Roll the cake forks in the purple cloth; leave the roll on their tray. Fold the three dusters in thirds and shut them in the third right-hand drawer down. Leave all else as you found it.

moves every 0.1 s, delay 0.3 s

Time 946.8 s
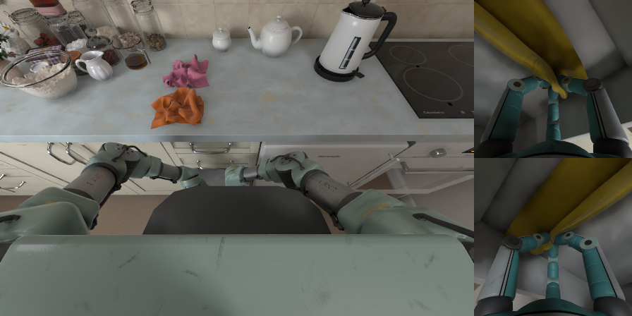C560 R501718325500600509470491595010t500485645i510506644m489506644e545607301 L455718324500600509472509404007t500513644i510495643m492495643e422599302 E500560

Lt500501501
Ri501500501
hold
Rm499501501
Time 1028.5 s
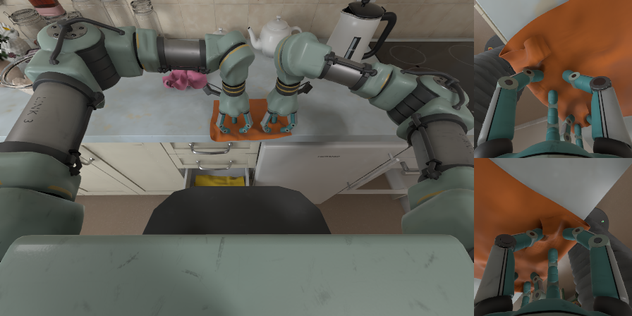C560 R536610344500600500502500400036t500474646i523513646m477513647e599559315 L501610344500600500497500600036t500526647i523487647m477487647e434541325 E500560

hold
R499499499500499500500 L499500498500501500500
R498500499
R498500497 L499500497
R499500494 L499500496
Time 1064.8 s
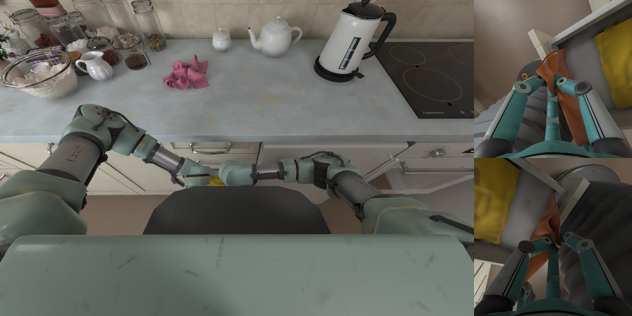C560 R500679297500599486501486401000t500497648i509508648m495504648e569607301 L456679297473595486495513599002t500507647i508495647m492494648e419577315 E500560

R501507507500500499500 L500507507
R500508511 L500507511
R500507514 L500507513
R500506515502500500500 L500506515501501500500
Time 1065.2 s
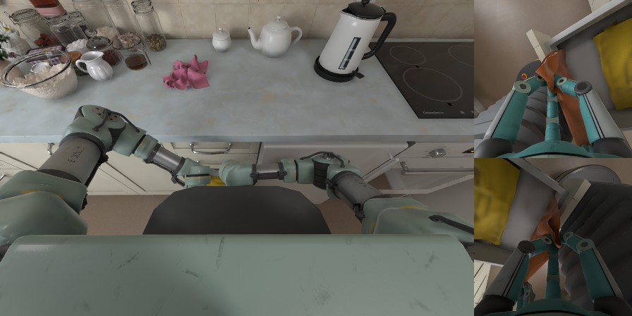C560 R500680298500599486501486401000t500497648i509508648m495504648e569607301 L456681298473595486495513599002t500507647i508495647m492494648e420578314 E500560

R501506515503499500500 L500506515503501500500
R501506515505499500500 L500507515505501500500
R501507514505500500500 L500508514506501500500
R501508514506500500500 L500508513506501501500
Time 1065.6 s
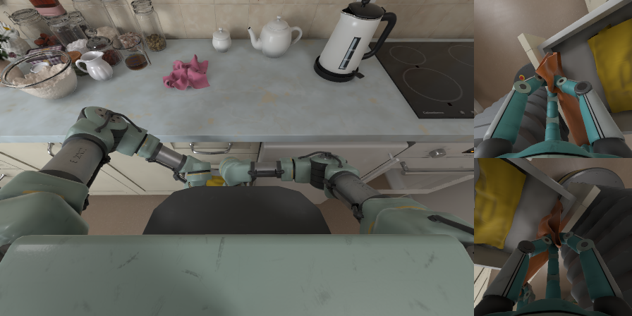C560 R500684304501599488501488401000t500497648i509508648m495504648e567607301 L456684304473595488496511599002t500507647i508495647m492494648e421579314 E500560

R501509512506500500500 L500509512506502501500
R500511511506500500500 L500510512506502500500
R500512510506500500500 L500512511506502500500
R501512510506500500500 L500512511506502500500
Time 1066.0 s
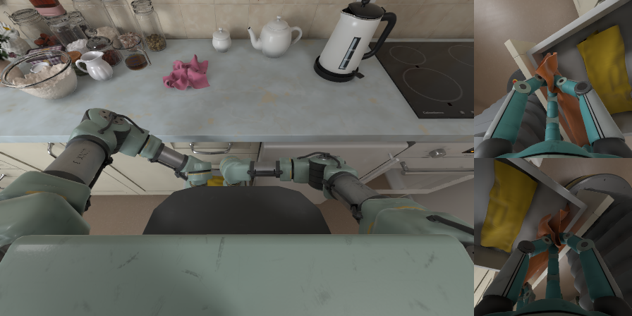C560 R500686309501600494501494400000t500497648i509508648m495504648e566608300 L456687308472596494497505600002t500507647i508495647m492494648e422581314 E500560

R501512510506500500500 L500512510505501500500
R501512511506500500500 L500512510505501500500
R501513510506500500500 L500512510505501500500
R501513510505500500500 L500513510505502500500
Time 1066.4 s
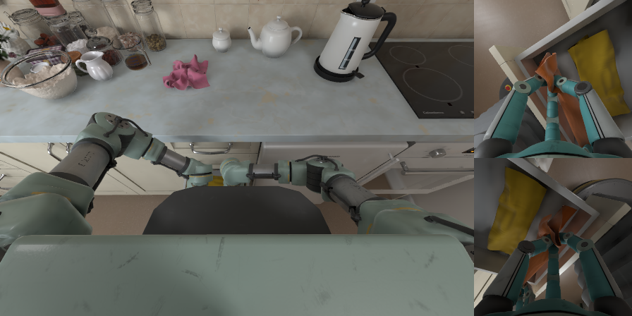C560 R500691313501600501501501400000t500497648i509508648m494504648e565610298 L456691313472596501500499600002t500507647i508495647m492494648e424584313 E500560

R500513509505500500500 L500513509505502500500
R500512509505500500500 L500513509505501500500
R501513508505500500500 L500513509505501500500
R501514507504500500500 L500515507504501500500
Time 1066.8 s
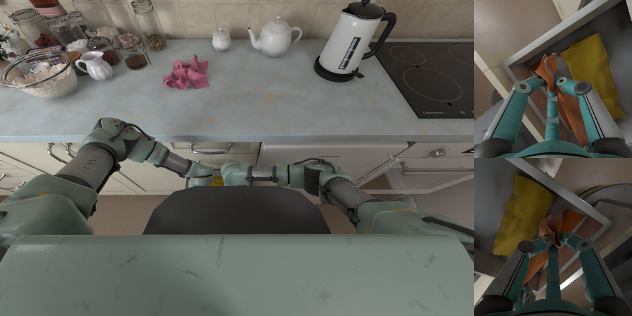C560 R500696317501600507501507400000t500497648i509508648m495504648e563611297 L456696316472596507501493600002t500507647i508495647m492494648e425587312 E500560

R501515505504500501500 L500515505503501500500
R500515504 L500515504503501500500e509511496
R501513502 L500513502
R500510501 L500510500
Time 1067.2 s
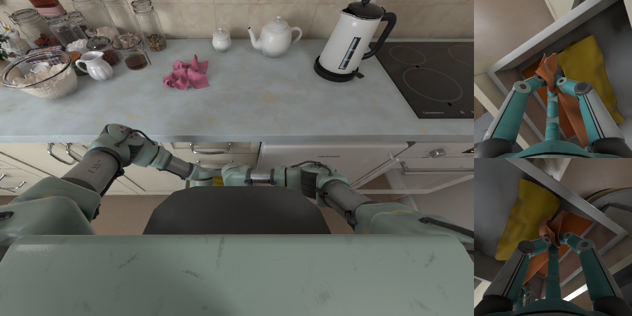C560 R500701320501599512501512401000t500497648i509508648m495504648e561613295 L456701319473595512502489599001t500507647i508495647m492494648e427591310 E500560

R501505499
hold
hold
hold
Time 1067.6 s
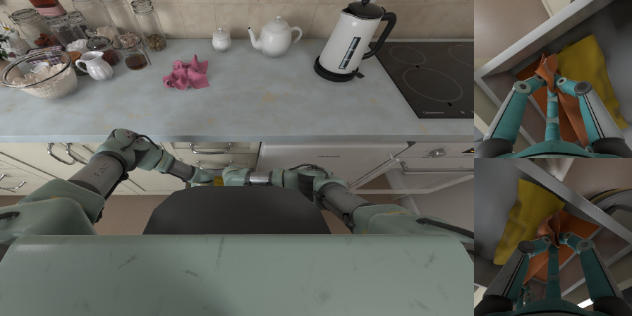C560 R500706321500599513501513401000t500497648i509508648m495504648e560614294 L456706320473595513503487599001t500507647i508495647m492494648e429594309 E500560

R501501498 L500500498
R501502496 L500502496
R500505494501500499500 L500504494
R500505492 L500506492
R500507491 L500506492
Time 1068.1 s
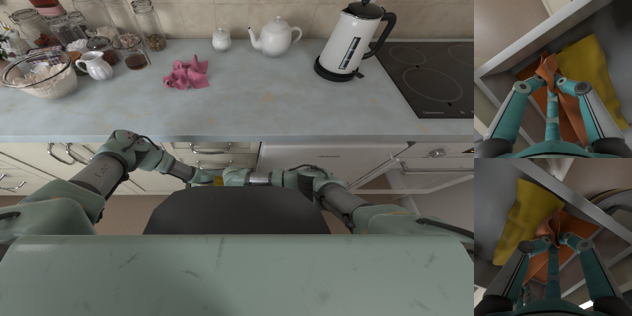C560 R500706320500599513501513401000t500497648i509508648m495504648e560615293 L456706320473595513503487599001t500507647i508495647m492494648e429594309 E500560

R501506491 L500507491
R501507491 L500506491
R501506490 L500507490
R501506490 L499506490
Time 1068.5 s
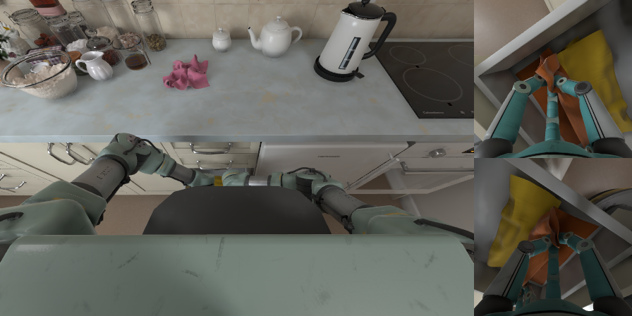C560 R500709318501599514501514401000t500497648i509508648m495504648e559616292 L456709317473595513503487599001t500507647i508495647m492494648e430596307 E500560

R500506490 L499506490
R500506491 L499506491
R500507491 L500507492
R501507491 L500507492
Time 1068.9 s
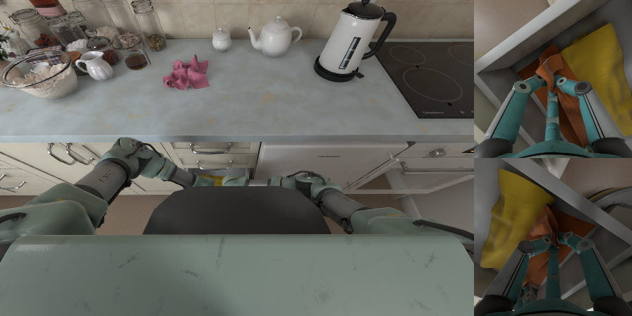C560 R500711314501599514501514401000t500497648i509508648m495504648e559618290 L456711314473595513503487599001t500507647i508495647m492494648e430599306 E500560

R501507491499500500500 L501507491499500501500
R501506493 L500506492
R501504495 L500504494
R501502497 L500502497
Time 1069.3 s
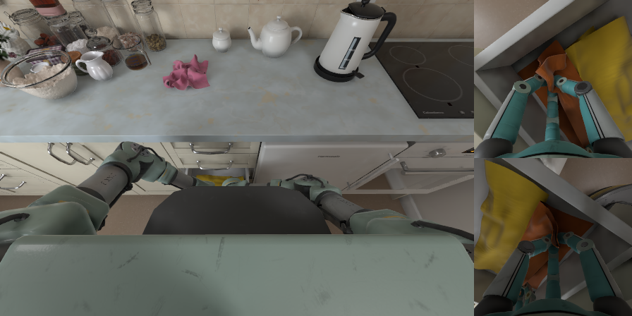C560 R500714311501599514501514401000t500497648i509508648m495504648e558619288 L456714311473595513503487599001t500507647i508495647m492494648e430601304 E500560

hold
L500499499500499500500
R501499499
hold
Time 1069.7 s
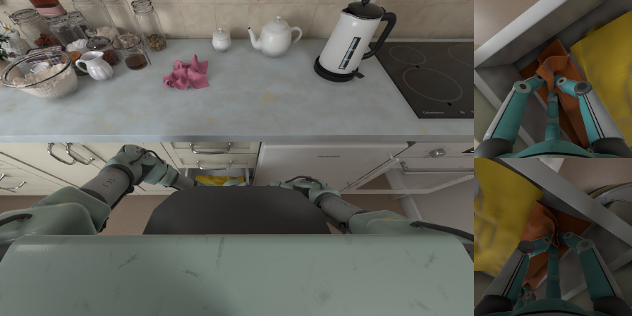C560 R500716310501599513501513401000t500497648i509508648m495504648e557620287 L456716310472595513503488599001t500507647i508495647m492494648e431602303 E500560

L500499499500500500500
hold
Rt500535472i460474459m538477458 Lt500465473i462523460m541525457
R501499499498500501500t500523482i469480472m528483472 L500499499499500500500t500476482i472517473m531519471
R500499499497500501500t500498494i492493491m505496491 L500499499498500500500t500499495i494504492m507505491
R500499499497500501500t500481499i511504498m486507498 L500499499497500499500t500517499i513494499m488494498
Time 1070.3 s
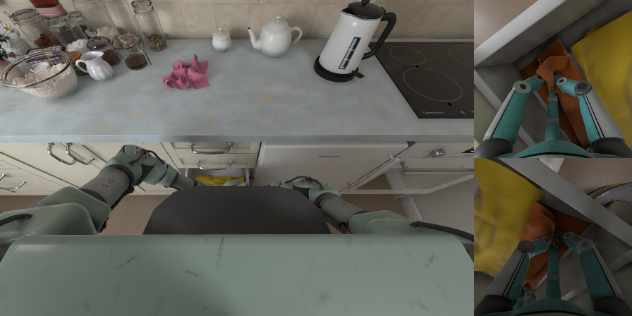C560 R500716310501599513501513401000t500497648i509508648m494504648e557620287 L456716310472595512502488599001t500507647i508495647m492494648e431602303 E500560

R500499499497499500500t500480500i514507500m482511500 Lt500519500i516492500m485492499
Rt500478501i516509501m481512502 Lt500518501i517490502m483490501
Rt500491500i508504501m491506501 L501499499499500500500t500507500i508495501m492495501
Rt500498500i502501500m498501500 Lt500501500i502499501m498499501
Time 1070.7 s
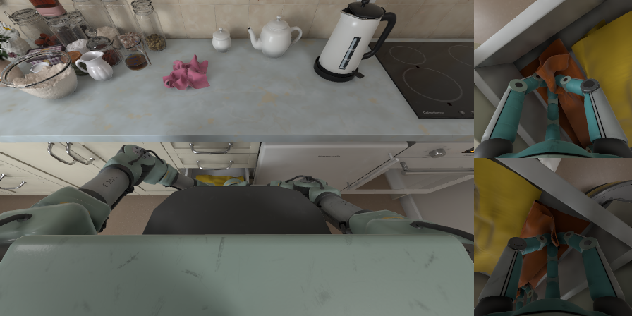C560 R500716310500600509501509400020t500481646i516509645m485508645e557619287 L455716310473596509502491600021t500520646i515491645m485491645e431602303 E500560

Rt500502501m501499501
hold
Rt500501500 Lt500499500
Rm501500500
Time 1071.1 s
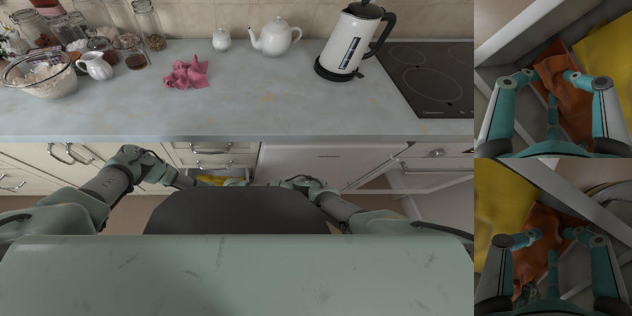C560 R500716310500600508501508400037t500473647i523513646m477513647e557619288 L456716310473596508502492600037t500527646i523487647m477487647e431602303 E500560

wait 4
R500497498499500501500 L500497499499499500500
R500496498497500501500 L500495498497499500500
R500493497495501500500 L500492497495498500500
R501491497493501500500 L501490496494498500500
R500489496493500500500 L501488496494498500500
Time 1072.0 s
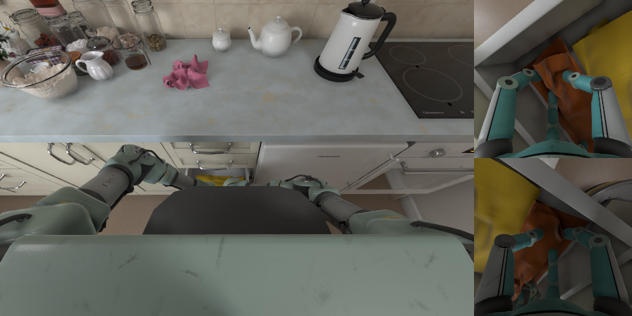C560 R500715309499600507501507400037t500474646i523513646m477513647e558619288 L456716309473596507501493600036t500526646i523487647m477487647e431602303 E500560

R501487496493500500500 L500487496494498499500
R500486495494500500500 L499486496494498497500
R500484496495500500500 L499484496495498495500
R500483496496500500500 L499483497496499494500
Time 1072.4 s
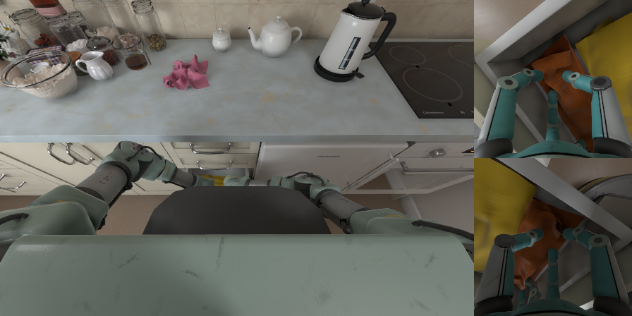C560 R500712308499600499501499400037t500474646i523513646m477513647e558618290 L456712308473596500499500600036t500526646i523487647m477487647e429599305 E500560

R500483498 L499483497497500494500
R501483499 L499483499499500494500
R501483502 L500483501500500495500
R501483503501500500500 L500483503501500494500e485486503
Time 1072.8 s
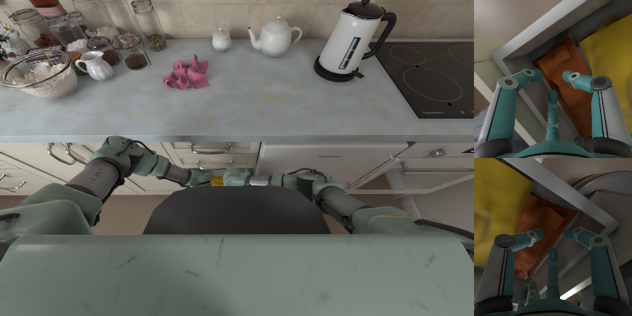C560 R500707307499600494501494400037t500474646i523513646m477513647e560616292 L455707307480598494498506600036t500526646i523487647m477487647e423595306 E500560

R500483503 L500483503502500494500
R500483502502500500500 L499482503502500494500
R500484502 L500483502502500495500
R501486502 L500485503501500495500
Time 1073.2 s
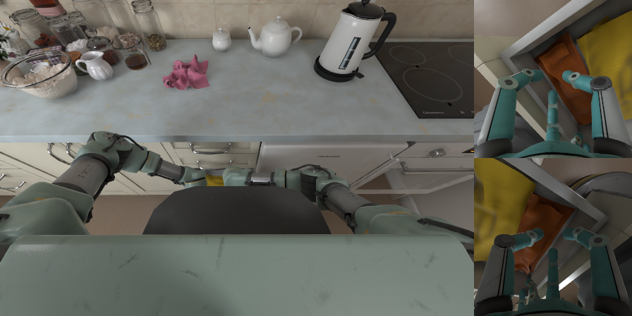C560 R500702308500600494501494400037t500474646i523513646m477513647e562614294 L455702308486599495498505600036t500526646i523487647m477487647e417591307 E500560

R501489502501500500500 L500489501501500496500
L499493500
R500496500
hold
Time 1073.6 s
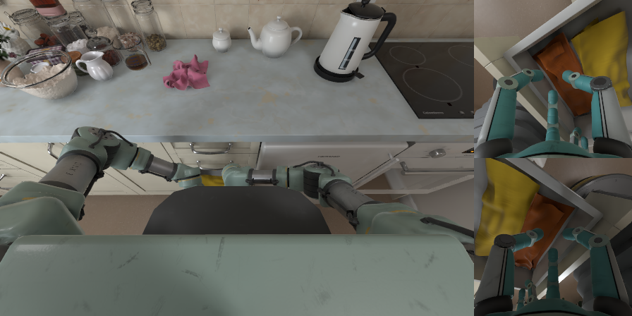C560 R500697309500600496500496400037t500474646i523513646m477513647e564612296 L456697309493600497499503600036t500526646i523487647m477487647e412587306 E500560

hold
hold
R500489499m502499499 L500488499t500496501i495502500m505503500
R501477500t500509497i489494496m512493495 L500475500500500499500
R501460501501500500500t500503500i498499500m502498500 L500458501t500495500i495503500m505503500
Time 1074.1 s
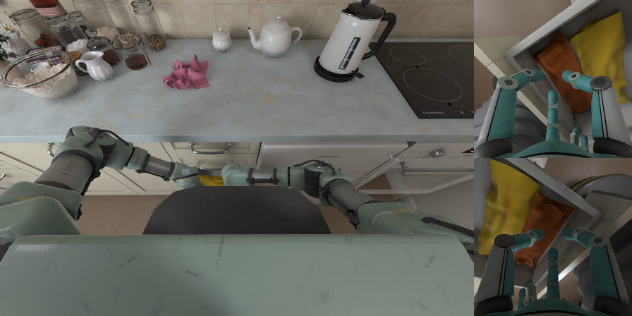C560 R500696309500600496500496400036t500474646i523513646m477513647e564612296 L455696309493600497499503600036t500526646i523487647m478487647e411587306 E500560

R501449501t500508497i491495496m509494496 L499446501501500498500t500498499i499501499m501501499e481462508
R501442501501500500500t500517492i479488488m521488487 L499438501501500498500t500490496i489507495m511507495
R501440500501500500500t500498502i502501502m497502502 L499436501501500498500t500497500i498501500m502501500
R501440500t500492504m490506505 L499436501501500498500t500492497i489506495m511506495
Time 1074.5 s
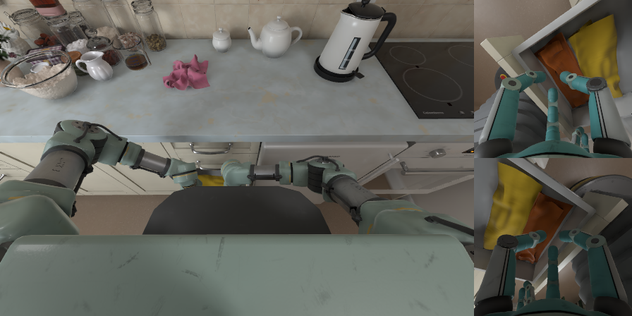C560 R500683310499600497500497400019t500481644i515509643m486508644e568608300 L455682309495600498499502600025t500521646i518490646m483490646e407579308 E500560

R501440500501500499500 L499436501501500498500t500502502i503498502m497498502e482455501
R501440501 L498436501501500498500e483454499
R501439501501500499500 L499436501500501498500t500504502e485453498
R502439501501500500500 L499436502500501498500e486455495
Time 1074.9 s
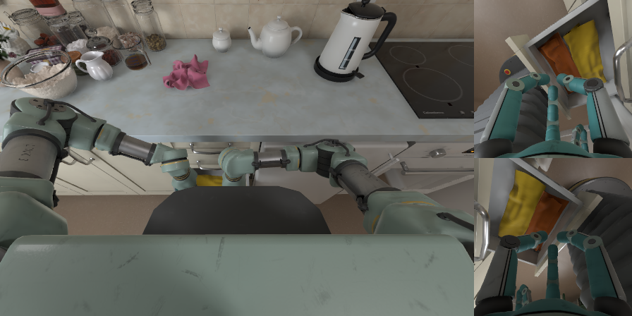C560 R500665310499600499500499400025t500478646i518510646m482510646e570597309 L455663310498600499499501600009t500514645i510494644m490494644e399563309 E500560

R502439501 L500436502e487455495
R504440501e500469514 L501436503e490455493
R506440501500501500500e503453518 L501436503e492456493
R507441501500502500500e504448517 L501435503e494456491
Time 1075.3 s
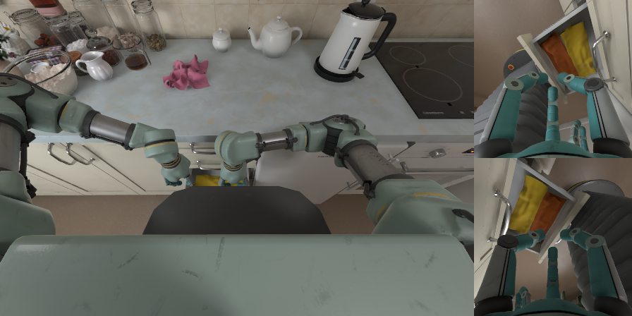C560 R501644311500600500500500400029t500477647i519511646m480511646e571582318 L454641311500600500500500600020t500518647i516491646m485491646e394547307 E500560

R508440503e505438517 L501435503e494457489
R507441502499502500500e505445511 L502436503e495458488
R507440502499502500500e506446507 L502438505e497460487
R507440501e507446505 L503446514501500500500
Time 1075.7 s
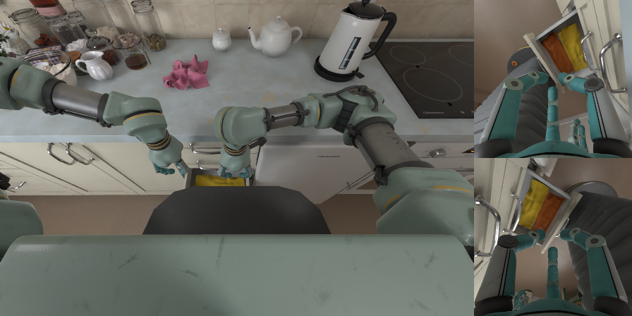C560 R503621312500600501499501400029t500477647i519511646m480511646e572565323 L454616313500600500500500600020t500518647i516491646m485491646e391531303 E500560

R510442502500503500500e509449501 L505456527501501500500
R523452505500506500500e522459495 L508469542502502500500
R538461511500510499500e539468490 L510477553503503500500
R549473514500512500500 L511485558503503500500
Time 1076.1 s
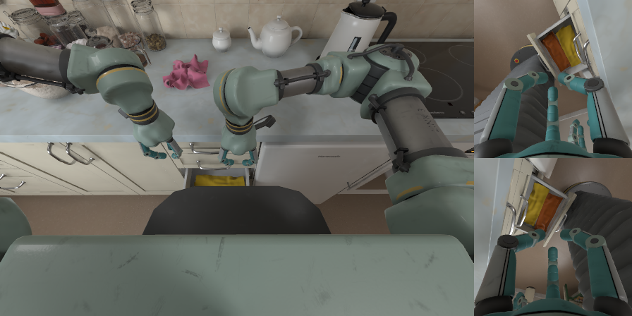C560 R506600313500600500496500400029t500477647i519511646m480511646e574545326 L455598319500600501500499600020t500518647i516491646m485491646e390519300 E500560

R553474515500513500500 L512484560503503500500
R553475514500513500500 L511484559504503500500
R553476513500514500500 L510485559504503500500
R553480514500514500500 L509486558504503500500
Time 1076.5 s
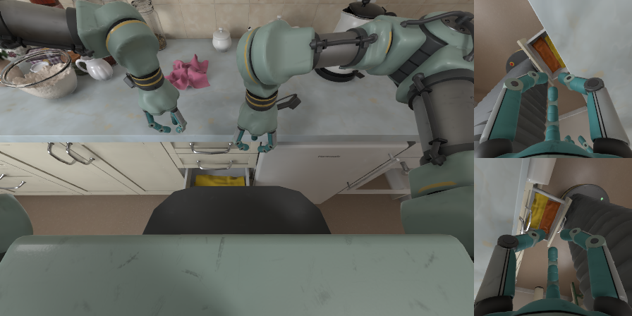C560 R519592317500600501484501401029t500477647i519511646m480511646e589536321 L458593336501600503503497600020t500518647i516491646m485491646e397515304 E500560

R554485516500514499500 L509489559504503500500
R555491518500513499500 L510496560505503500500
R556494519500513499500 L510503560505502500500
R556495519500513500500 L509508560505502500500
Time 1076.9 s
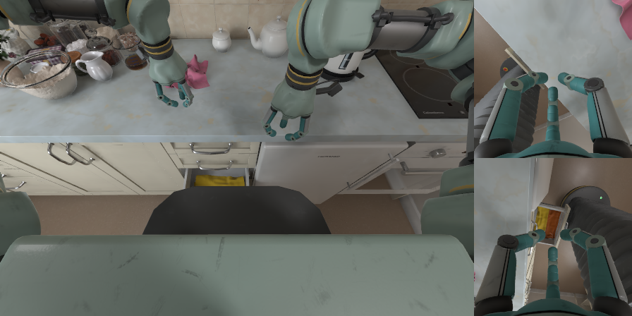C560 R537585322499600501467500405029t500477647i519511646m480511646e607530311 L461588358501600507507493600020t500518647i516491646m485491646e407514310 E500560

R556495519500514500500 L508510560505501500500
R555495518500514500500 L508511560505501499500
R555496518500514499500 L508511558505501499500
R552496517500513499500 L507516551
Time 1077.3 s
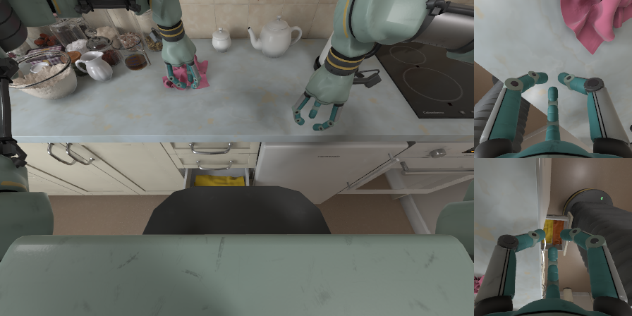C560 R557583329499600500453500412029t500477647i519511646m480511646e621531300 L464591379501599511510488599020t500518647i516491646m485491646e419520318 E500560

R548497517500512499500 L506522543504501500500
R541497515500510500500 L504527532
R534498514500509500500 L502528522
R523498509 L500522512
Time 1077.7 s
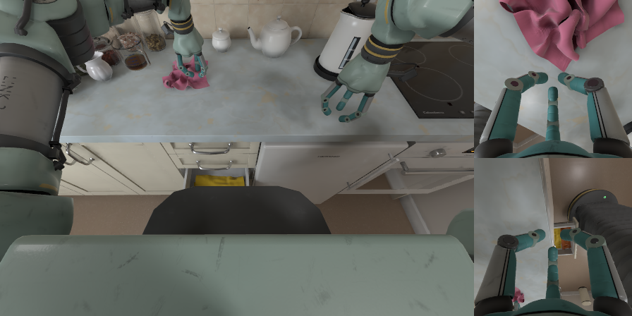C560 R577582337500600500438500422029t500477647i519511646m480511646e629533291 L467597400502599516511484598020t500518647i516491646m485491646e437530324 E500560

R512498504501503499500
R503498500501501499500
L498499496
hold
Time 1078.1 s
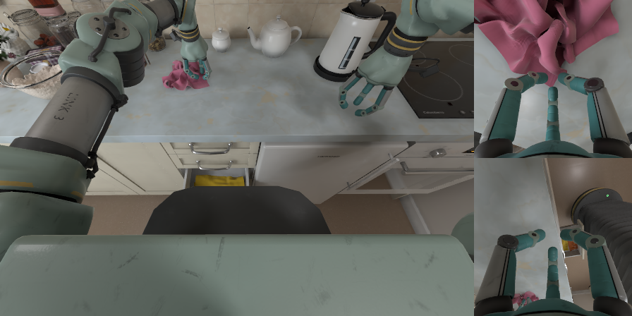C560 R585582340499600500433499426029t500477647i519511646m480511646e631534287 L467604405502599516511483598020t500518647i516491646m485491646e450541326 E500560

hold
hold
hold
hold
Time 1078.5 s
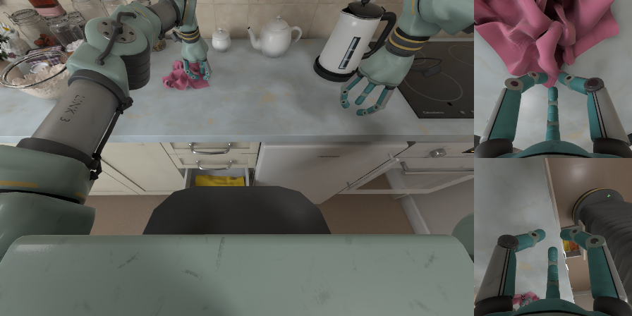C560 R585582340500600500432500426029t500477647i519511646m480511646e632533288 L467605405502599517511483598020t500518647i516491646m485491646e450541326 E500560

hold
R497498499
hold
R497498499
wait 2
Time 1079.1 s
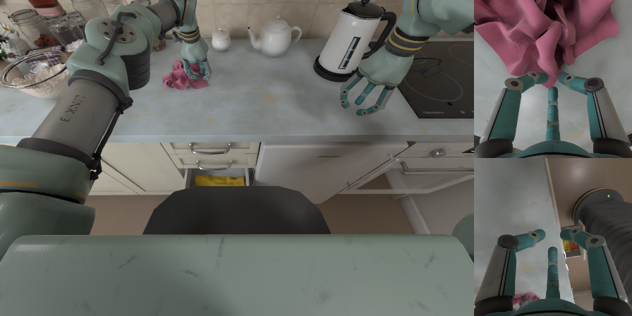C560 R585582340500600500433500426029t500477647i519511646m480511646e631533288 L467605405502599517511483598020t500518647i516491646m485491646e450541326 E500560

L499502494
L499506493
L498509493
L498510493
L498510493
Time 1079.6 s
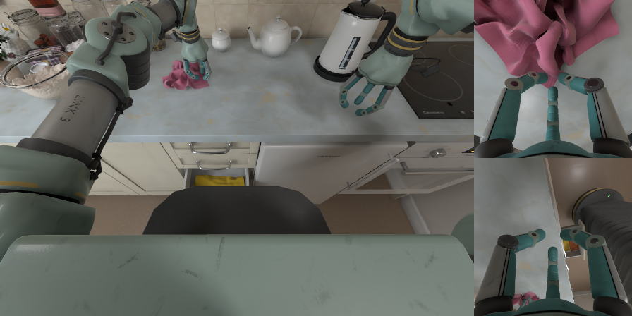C560 R585582340500600500432500426029t500477647i519511646m480511646e631533288 L467605405502599517511483598020t500518647i516491646m485491646e449541326 E500560

R499499498 L498509494501501499500
L499506495
hold
L499500496500500500500
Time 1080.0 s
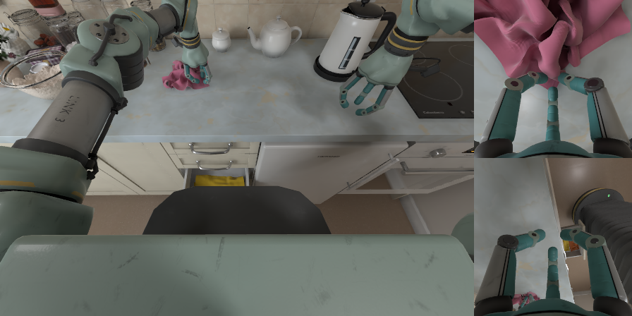C560 R585582340500600500433500426029t500477647i519511646m480511646e631533288 L467609404502599517511483598020t500518647i516491646m485491646e445542326 E500560

hold
hold
L499498497
hold
